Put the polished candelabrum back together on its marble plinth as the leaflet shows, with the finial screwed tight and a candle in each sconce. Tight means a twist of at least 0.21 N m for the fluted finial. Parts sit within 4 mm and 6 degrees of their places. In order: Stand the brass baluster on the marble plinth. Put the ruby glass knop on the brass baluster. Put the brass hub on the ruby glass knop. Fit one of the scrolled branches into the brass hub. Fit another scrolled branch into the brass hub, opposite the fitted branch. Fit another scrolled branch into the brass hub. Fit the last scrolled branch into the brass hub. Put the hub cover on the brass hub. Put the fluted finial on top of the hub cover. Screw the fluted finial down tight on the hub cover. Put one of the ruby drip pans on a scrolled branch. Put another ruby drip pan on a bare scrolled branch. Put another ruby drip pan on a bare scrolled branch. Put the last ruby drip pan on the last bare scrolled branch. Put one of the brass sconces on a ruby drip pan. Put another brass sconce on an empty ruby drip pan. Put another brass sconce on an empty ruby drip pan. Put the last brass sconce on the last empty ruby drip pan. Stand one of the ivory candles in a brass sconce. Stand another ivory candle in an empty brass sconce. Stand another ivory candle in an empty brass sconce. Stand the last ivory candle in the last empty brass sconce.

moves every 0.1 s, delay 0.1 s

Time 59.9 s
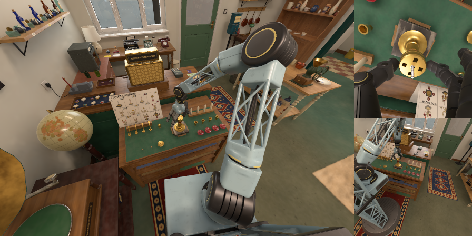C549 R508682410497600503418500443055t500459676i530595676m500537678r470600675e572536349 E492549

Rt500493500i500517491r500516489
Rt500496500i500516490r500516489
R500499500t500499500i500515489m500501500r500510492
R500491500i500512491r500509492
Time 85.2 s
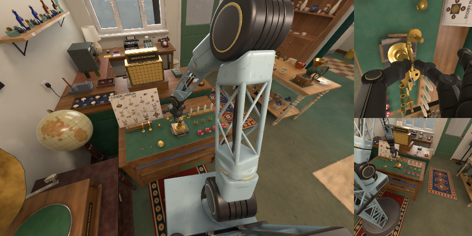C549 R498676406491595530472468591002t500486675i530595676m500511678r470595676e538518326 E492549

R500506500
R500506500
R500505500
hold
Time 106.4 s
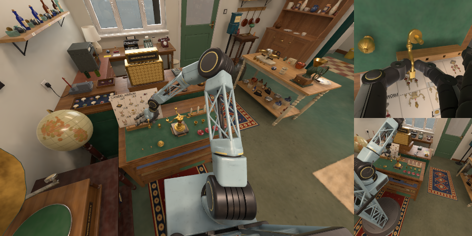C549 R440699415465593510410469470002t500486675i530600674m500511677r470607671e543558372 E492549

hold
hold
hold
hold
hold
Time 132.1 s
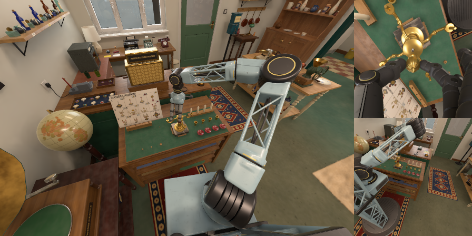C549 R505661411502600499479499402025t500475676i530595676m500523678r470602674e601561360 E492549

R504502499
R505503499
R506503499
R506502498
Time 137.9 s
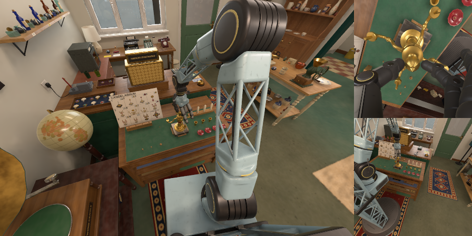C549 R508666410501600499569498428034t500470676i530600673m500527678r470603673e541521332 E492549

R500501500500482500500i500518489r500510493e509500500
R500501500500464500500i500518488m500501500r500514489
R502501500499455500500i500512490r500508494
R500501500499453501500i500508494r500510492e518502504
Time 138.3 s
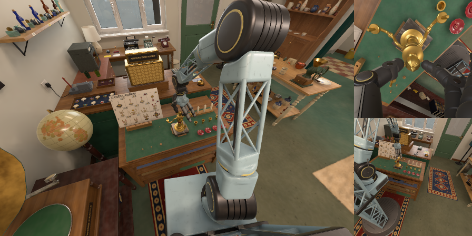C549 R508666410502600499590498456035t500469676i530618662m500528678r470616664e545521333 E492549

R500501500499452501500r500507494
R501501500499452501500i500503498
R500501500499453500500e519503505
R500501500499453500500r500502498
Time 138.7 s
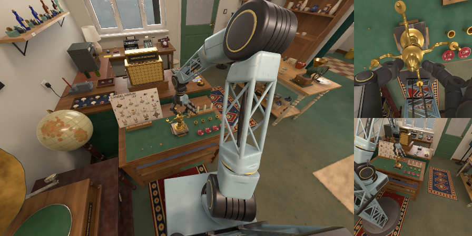C549 R508666410502600498597499526036t500469676i530625657m500528678r470623659e553523336 E492549

R501501500499453501500
R500501499499452501500r500503497
R500501500499451501500e522506506
R500501500499451501500
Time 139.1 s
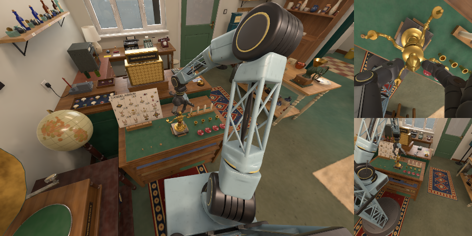C549 R508666410503600499556499583036t500469676i530624658m500528678r470622659e561526339 E492549

R501502500499451501500
R500502499499450500500i500501499e523510507
R500501500499450500500
R501501501499451500500
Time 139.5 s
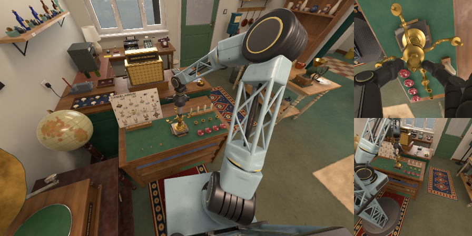C549 R508666410503600499485501599036t500469676i530624658m500528678r470622659e571530343 E492549

R500501500499452501500e524513508
R500502500499453500500
R501502500499453500500
R500501500498453500500i500502498e524516509
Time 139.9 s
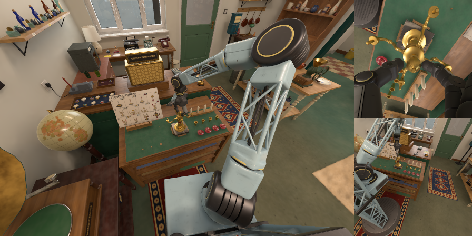C549 R508666410503600500424502565036t500469676i530623658m500528678r470622659e580536346 E492549

R500501500499453501500
R501502501499453501500e525519510
R500502499499453500500
R499502500499453500500e521520510
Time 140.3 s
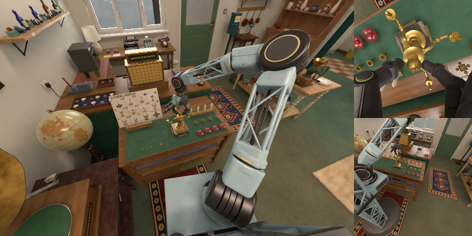C549 R508666410502600500400502499036t500469676i530623659m500528678r470622659e590544351 E492549

R500501500499454500500
R501501500499455500500e519521508
R500501500499455500500
R500502500499455501500e517522509
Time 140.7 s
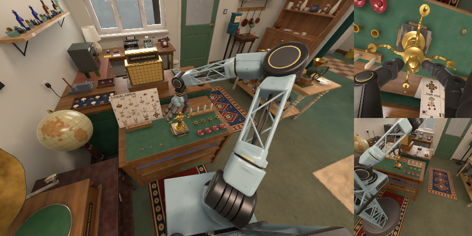C549 R509666410502600500423501436036t500469676i530623659m500528678r470622659e598553355 E492549

R500502500499456501500
R500502500499459500500e514521508
R499501500500473500500
hold
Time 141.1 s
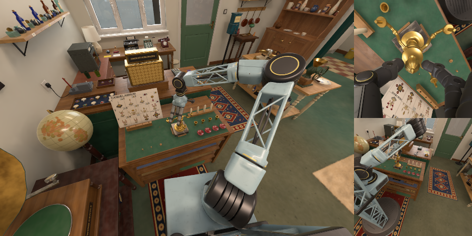C549 R508666410501600499475499403036t500469676i530623659m500528678r470622659e604562359 E492549

R500501500500499500500
hold
hold
R500501499501500501500
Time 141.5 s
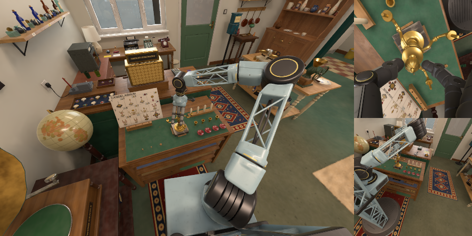C549 R508666410501600499479499402036t500469676i530623659m500528678r470622659e604562359 E492549

R500501499501500502500t500502500i500502498m500498500r500502498
R500501500t500505500m500495500
hold
Rt500505500m500495500r500503497
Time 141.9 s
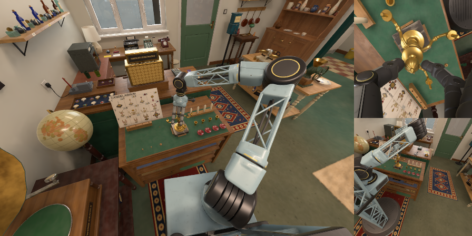C549 R508666410499600500479500402031t500472676i530622659m500525678r470621660e605563358 E492549

Rt500502499m500497499r500503497
Rt500510496i500499500m500485494r500501499
Rt500518493i500496503m500473488r500497502
Rt500521491i500493505m500470486r500494505
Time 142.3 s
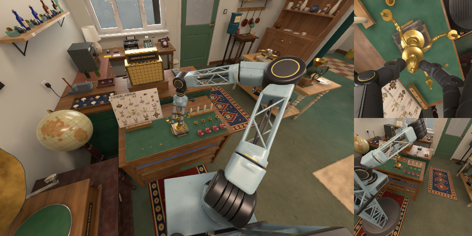C549 R508667410499600500479500402024t500474675i530617663m500522677r470618662e605563358 E492549

R500500500500503500500t500522491i500494504m500469486r500493505
R500500500500518500500i500497502r500495503
R500500500500534500500i500499500m500469486r500496503e489480491
R500500499500543500500t500519493i500501499m500472488r500493505e487477490
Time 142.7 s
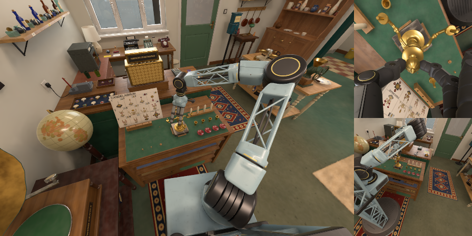C549 R508667410499600500455500411023t500475675i530606672m500521677r470611668e603559357 E492549

R500500500500545500500t500522492m500469486
R500500500500543500500r500499501e484476489
R500500500500532500500
R500500500500521500500
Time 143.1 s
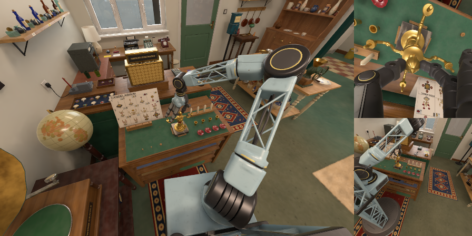C549 R508667411499600500412500452023t500475675i530603674m500522677r470606672e597550353 E492549

R500500500500516500500e494491495
R500500499500515499500t500520492i500505497m500469486
R500500500500515499500
R500500500500515500500m500470487
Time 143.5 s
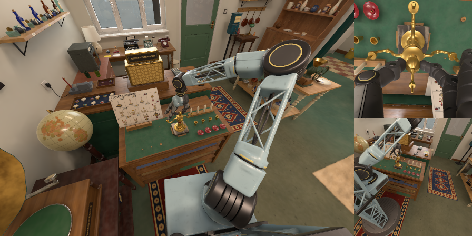C549 R508667410500600500404500474023t500475675i530605672m500522677r470606671e593547352 E492549

R501500500501517500500e495491494
R500500500500528500500
R500500500500541500500t500519493m500471488
R500500500500547500500e478478487
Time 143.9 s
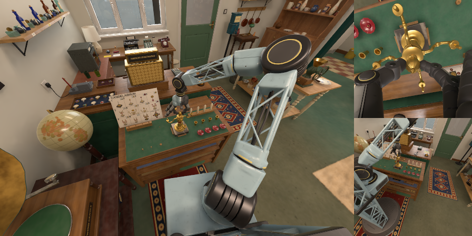C549 R508667410500600500401500515024t500475675i530607671m500522677r470606671e588541349 E492549

R501500499500548499500
R501500500500547499500e477481488
R500500499500547500500
R501500499500548500500t500517493m500473488
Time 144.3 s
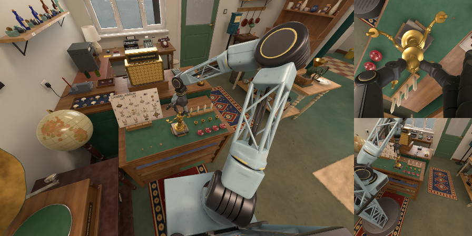C549 R508666410500600500435500576024t500476675i530607671m500522677r470606671e579534345 E492549

R501500499500549500500t500517494m500473489e477484489
R500500499500549499500t500516494m500474489
R501500499500549500500
R501500499500550500500e479488489
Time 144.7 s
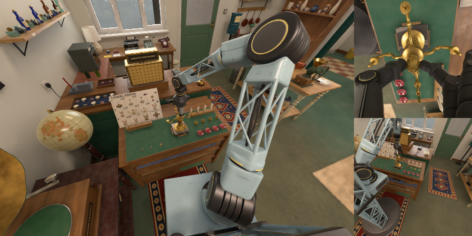C549 R508667410500600500502500600024t500476675i530607671m500522677r470606671e568528341 E492549

R501500499500550500500
R501500499499550500500
R501500498499550500500e480491490
R501500498500549500500
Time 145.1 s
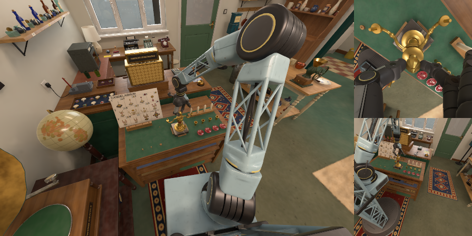C549 R508667411500600499570500572024t500475675i530607671m500522677r470606671e559525338 E492549

R501500498500549500500
R500500498499549500500e483494491
R500500498499548500500
R500500498500547500500
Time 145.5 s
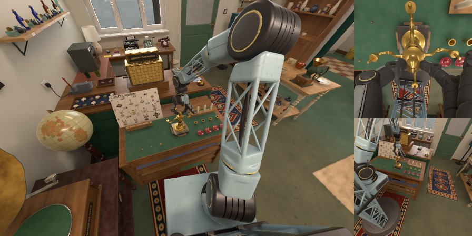C549 R508666411499600499600501507024t500475675i530607671m500522677r470606671e551522335 E492549

R500500498500547499500e484494492
R500500498500547500500
R500500498500547500500t500516494m500475490r500501499
R499500498500539500500t500509497m500486495
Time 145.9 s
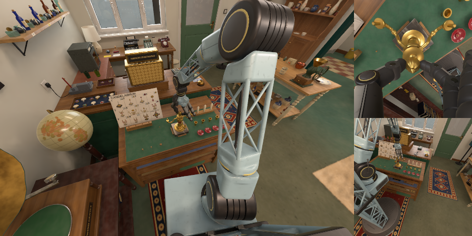C549 R508667411499600500581501441024t500475676i530607671m500522677r470606672e544521332 E492549

R499500499499520500500t500501500m500499500r500501500
Rt500499500m500501500
R499500499500500500500
Rt500500499m500500499
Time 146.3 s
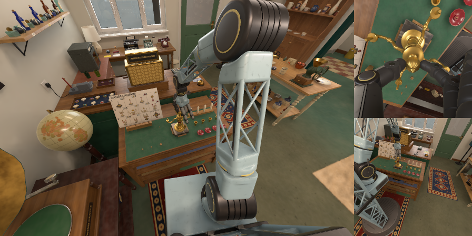C549 R508666411499600500569500427028t500473676i530607671m500524678r470606671e542520332 E492549

R500501499t500499499m500500499r500499501
Rt500497500m500502500r500501500
Rt500497500m500503500r500500501
R500501500500491500500m500502500
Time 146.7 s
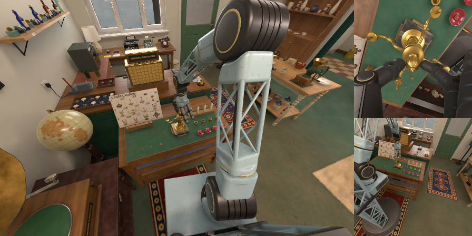C549 R508666410499600500569500427032t500471675i530607671m500526677r470607671e542520332 E492549

R500501500500472500500i500508494r500509494e512501502
R501502500500458500500i500507495m500501500r500514490
R501501500500453500500i500513490r500513490
R500501499500452500500e518502504
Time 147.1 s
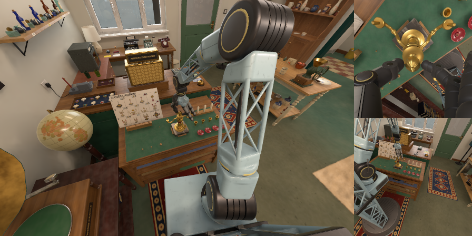C549 R508666410500600499596500472034t500470676i530614666m500527677r470617663e547521333 E492549

R499501500500452500500i500506495r500505496
R501501500500453500500i500505495r500505496
R500501500500452500500i500505496r500505496e519504504
R500501499500451501500r500504496
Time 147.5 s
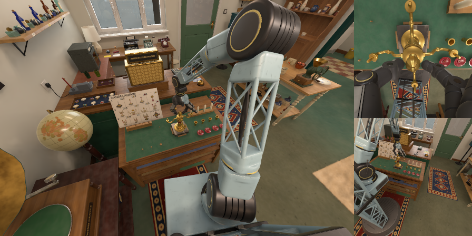C549 R508666410501600500591499543035t500470676i530622659m500528677r470622660e555523336 E492549

R501501500499451501500
R500502500500451500500r500503497e521506506
R499502500500451500500r500505496
R500501500500451500500
